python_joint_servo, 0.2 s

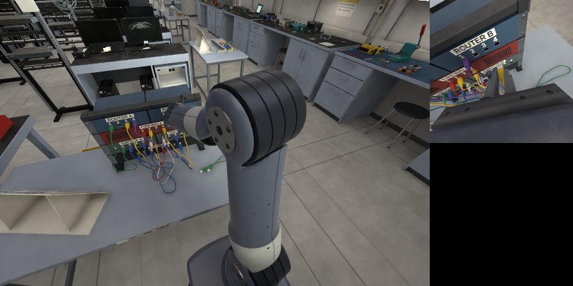R joints -13 21 95 -44 26 59, 602 58 304, 72 -15 -68, -20 -98 0, 13. Torso joints 525. Base. Head -20 45. Camera 17 126 753, 66 -24 -71, -34 -94 0
arm.servo_j([-0.233, 0.367, 1.657, -0.774, 0.459, 1.027])
arm.gripper.move(0.013)
torso.move(0.525)
base.move(0.000, 0.000, 0.000)
head.move(-0.351, 0.785)

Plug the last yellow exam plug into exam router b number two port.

arm.servo_j([-0.244, 0.348, 1.651, -0.640, 0.394, 0.821])
arm.gripper.move(0.000)
